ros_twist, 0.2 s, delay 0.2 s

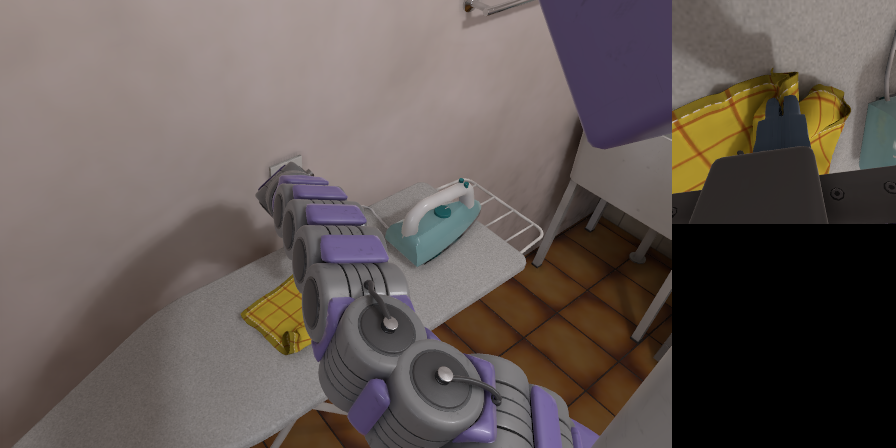R 675 -151 934, 14 -45 -88, 14 -87 47, 2. Base. Camera -17 325 1782, 59 -43 -68, -58 -81 1

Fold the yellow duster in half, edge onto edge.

twist: {linear: {x: -0.024, y: 0.107, z: -0.047}, angular: {x: 0.20, y: 0.03, z: -0.07}}
gripper: {position: 0.001}
cmd_vel: {linear: {x: 0.000, y: 0.000}, angular: {z: 0.00}}
